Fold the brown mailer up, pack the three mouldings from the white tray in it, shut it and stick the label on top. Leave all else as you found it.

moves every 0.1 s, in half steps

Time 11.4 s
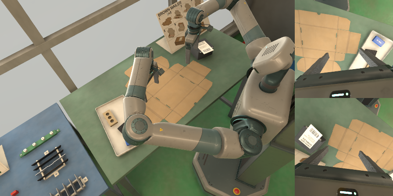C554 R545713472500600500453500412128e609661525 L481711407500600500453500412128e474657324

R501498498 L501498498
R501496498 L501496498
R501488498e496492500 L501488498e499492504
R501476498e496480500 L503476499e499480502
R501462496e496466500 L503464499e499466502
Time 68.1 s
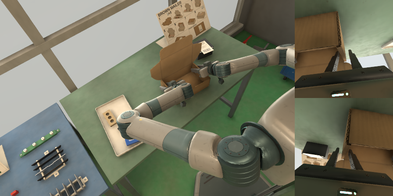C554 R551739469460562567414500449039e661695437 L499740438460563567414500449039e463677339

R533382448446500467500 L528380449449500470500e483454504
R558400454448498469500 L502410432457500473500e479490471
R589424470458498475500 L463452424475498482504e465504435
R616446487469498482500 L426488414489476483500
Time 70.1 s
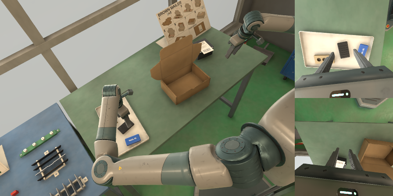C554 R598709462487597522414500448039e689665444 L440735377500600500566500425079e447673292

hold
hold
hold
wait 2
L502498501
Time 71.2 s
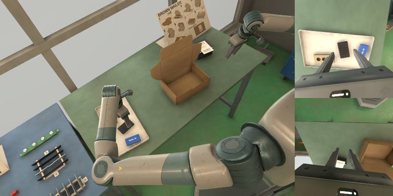C554 R598709462487597522414500448039e689665444 L440736377500600500567500426079e447674292

L505574510
L504566506
L502548501
L503530499
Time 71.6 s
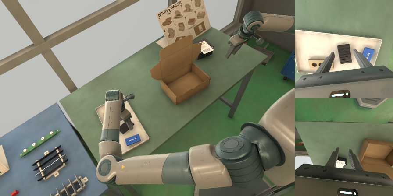C554 R598709462487597522414500448039e689665444 L441748379500600500568500427079e449679294

L501516498
L503506499500500500466
L501502498
hold
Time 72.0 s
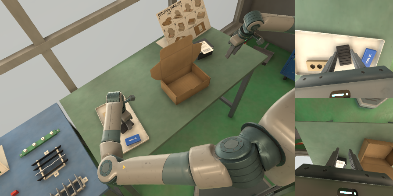C554 R598709462487597522414500448039e689665444 L441750379500600500568500427053e450680294

hold
L501496498
L501480498
L503456499500500500490
L509412504500504500500
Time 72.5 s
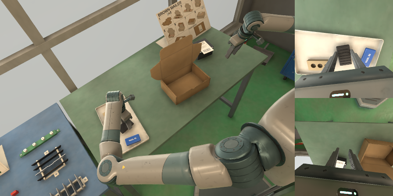C554 R598709462487597522414500448039e689665444 L441748379500600500568500427053e449679294

L523382513500510500500e484456520
L557386535500534500500e489460545
L594414557500560500500
L623448577500580500500
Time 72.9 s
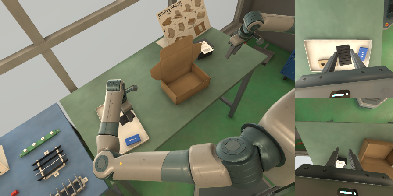C554 R598709462487597522414500448039e689665444 L448730383500600500555500417053e447673298

L634470586500588500500
L638480587498590499500
L638484587500590500500
R501498496 L641484586500590500500e534480618
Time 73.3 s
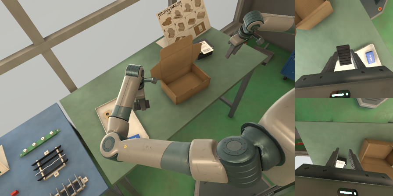C554 R598710462487597522414500448039e689665444 L468727396500600500513500401053e452674317

L639486585501588498500e538470619
L638484587501588498500e546470620
L635486588501588498500e560482623
L635488590503588499500e571490621
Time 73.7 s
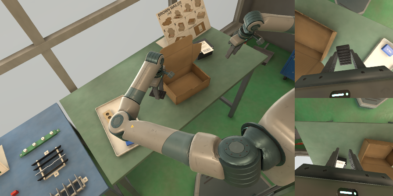C554 R598710462487597522414500448039e689665444 L494724413500600499455500411053e459670337

L631492593502586501500e581486623
L631496595502578501500e591486620
L628498596502566501500e599484617
L621502593503542499500
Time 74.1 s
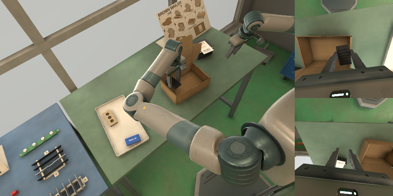C554 R598710462487597522414500448039e689665444 L517724430500600499419499441053e474668358

L609506584
L578506560503506499500
L547502535
hold
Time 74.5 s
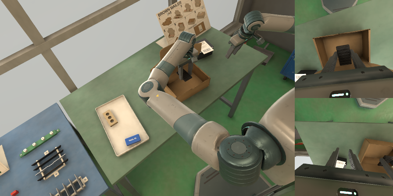C554 R598710462486597522414500448039e689665444 L532725442500600500414500449053e488667370

L504498501
hold
hold
hold
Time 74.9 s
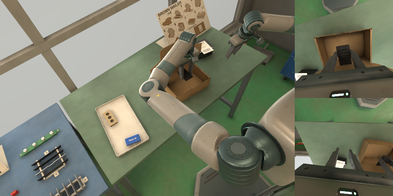C554 R598709462487597522414500448039e689665444 L533725443500600500414501449053e488667370

hold
hold
hold
L498496495
hold
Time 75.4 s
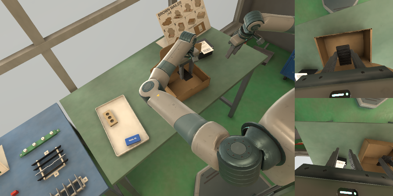C554 R598710462487597522414500448039e689665444 L533725442500600500414500449053e488667370

hold
L499498497
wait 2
L500540496
L501580496
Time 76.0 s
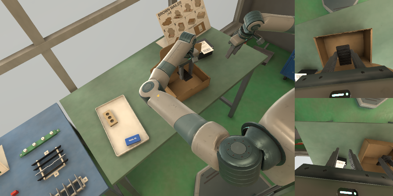C554 R598710462486597522414500448039e689665444 L532728442500600500414500449053e488667370

L502610494
L501608496
L499588497e517542494
L499568497e514528497
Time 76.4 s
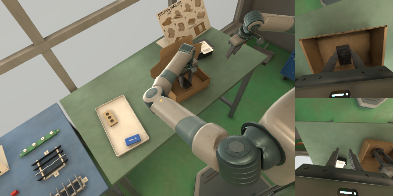C554 R598710462487597522414500448039e689665444 L533744442500600500414500449053e491677368

L499544497
L501526496
L500512496
hold
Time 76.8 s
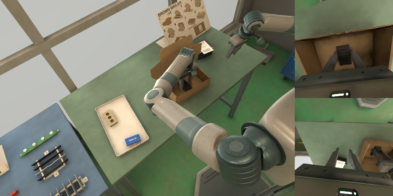C554 R598710462486597522414500448039e689665444 L533751442500600500414500449053e492680367

hold
L499498497500500500510
L499498497500500500509
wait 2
L501492498
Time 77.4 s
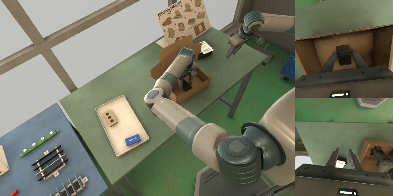C554 R598710462487597522414500448039e689665444 L533751442500600500414500449062e492680367

L501468498
L501436498
L499398497
L494376493
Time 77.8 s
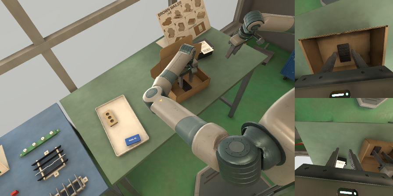C554 R598710462486597522414500448039e689665444 L533745442500600500414500449062e490676368

L472374479
L445394460e442444478
L408430437
L382464423498498499503
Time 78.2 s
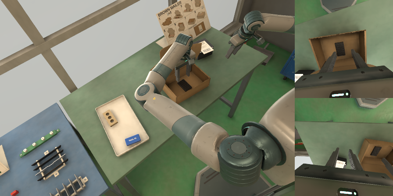C554 R598710462486597522414500448039e689665444 L525724438500600501414500449062e481667365

L366490413
L361500409
L361502409499498502500
L362504413499498502504
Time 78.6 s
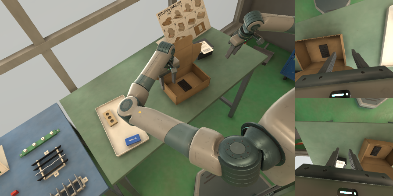C554 R598710462486597522414500448039e689665444 L502723423500600501415500448065e465667347

L360506419e431488394
L355508425498498499500
L350510434
L347512442498496499504
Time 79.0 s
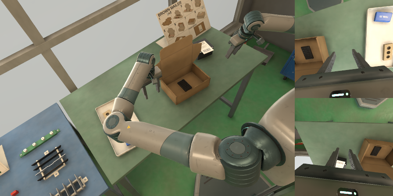C554 R598709462486597522414500448039e689665444 L481724412500600500415500447069e453665329

L346514450
L345514452499496502503
L345514452
L345514452501498503500e482484457
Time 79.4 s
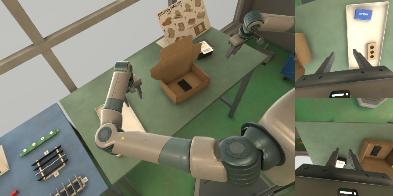C554 R598710462487597522414500448039e689665444 L455726403501600500416500446076e449663317

L345514452
L348516455502498501500
L362528458
L385540465
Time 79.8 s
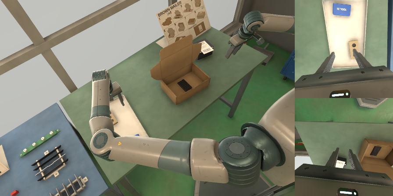C554 R598709462487597522414500448039e689665444 L426730395501600500417501445076e447661312

L422538474
L456524485
hold
L498500499
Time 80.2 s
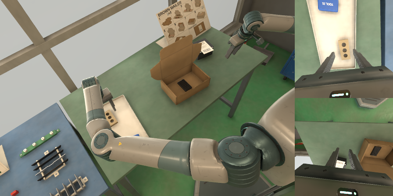C554 R598709462487597522414500448039e689665444 L415735391501600500417501445076e447663312

hold
L503498499499498502500
hold
hold
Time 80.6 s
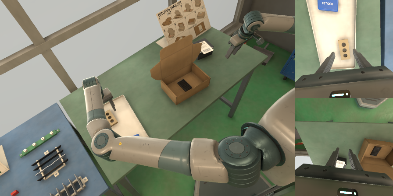C554 R598709462487597522414500448039e689665444 L415736391500600500417500444076e447663312

hold
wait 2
L502498501
L504498501
hold
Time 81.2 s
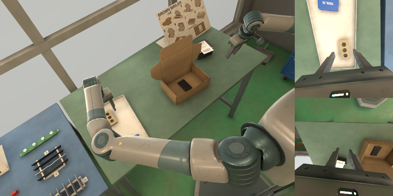C554 R598709462487597522414500448039e689665444 L415736392500600500417500444076e447663312

hold
hold
hold
L498528499500500500492
L496556500
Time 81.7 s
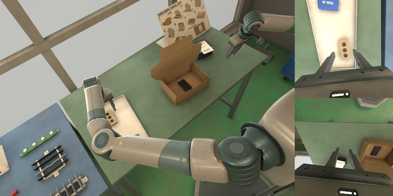C554 R598709462487597522414500448039e689665444 L415737392500600500417500444068e447663313

L498574499
L499568497
L501548498
L503530499
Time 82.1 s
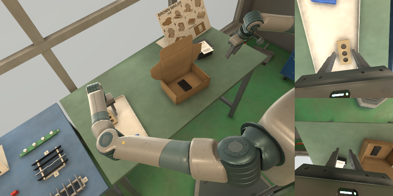C554 R598710462487597522414500448039e689665444 L414749392500600500417500444068e449669315

L501514498
L501506498502500501473
hold
hold
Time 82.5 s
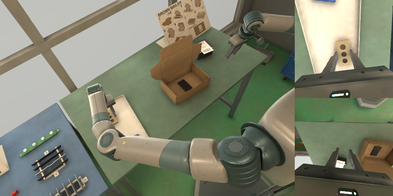C554 R598709462487597522414500448039e689665444 L414750392500600500417500444049e450670315

hold
L503496499
L503478499e496484505
L504454500
L510410502
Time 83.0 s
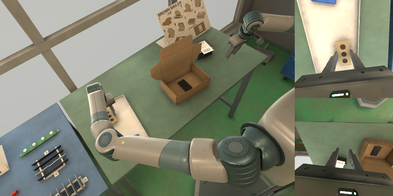C554 R598710462487597522414500448039e689665444 L414746392500600500417500444049e449668314

L526382506
L565386521498502499500
L604414535
L638450548498504499500
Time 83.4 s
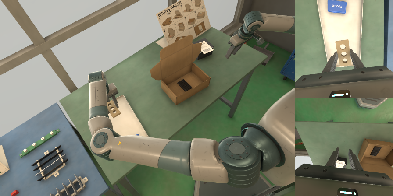C554 R598709462487597522414500448039e689665444 L426729396499600500417500445049e447661313

L651472553e513506539
L657484555e518508549
L657488555501502498500e522510560
L658488556501504498500e527512568
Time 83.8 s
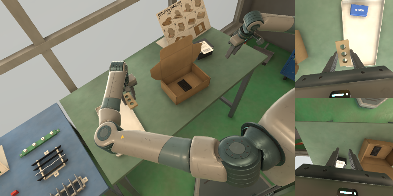C554 R598709462487597522414500448039e689665444 L451726406499600500416499446049e449662319

L657488555e532512574
L655486553
L655486555499502497500
L654488557
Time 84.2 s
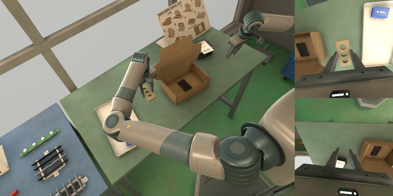C554 R598710462487597522414500448039e689665444 L478724415500600500415500447049e454664331

L651490558501504498500
L649492563
L645496568e576506604
L636502571500502500500
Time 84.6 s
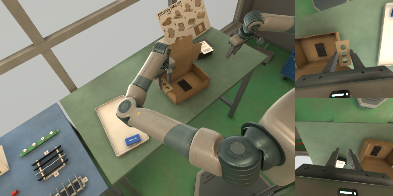C554 R598710462487597522414500448039e689665444 L500723425500600500414500448049e465667348

L622506568
L587506548
L551504528
L520500510
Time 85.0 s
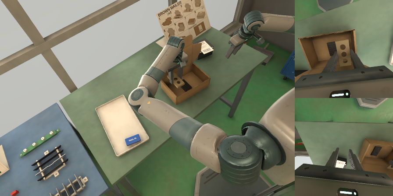C554 R598710462486597522414500448039e689665444 L517725435499600499414499449049e477667360

hold
hold
hold
hold
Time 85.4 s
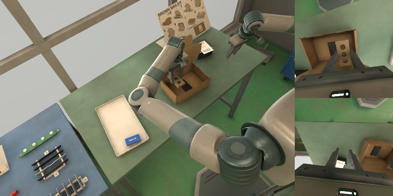C554 R598709462487597522414500448039e689665444 L517725435500600500414500449049e477667361

hold
hold
L498498495
L496498494
hold
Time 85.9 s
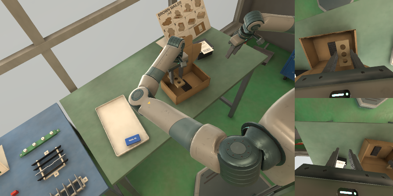C554 R598710462487597522414500448039e689665444 L517725435500600500414500449049e477667361

hold
hold
L499540497
L497580497
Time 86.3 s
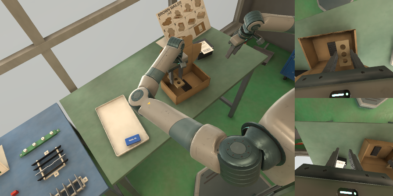C554 R598709462486597522414500448039e689665444 L517728435500600500414500449049e477668360

L498610495
L497606497
L499588497e514540492
L500568496
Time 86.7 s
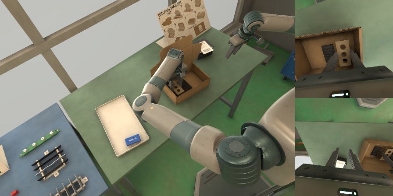C554 R598710462487597522414500448039e689665444 L517744435500600499414500449049e479677358

L499544497
L500526496
L499512497
hold
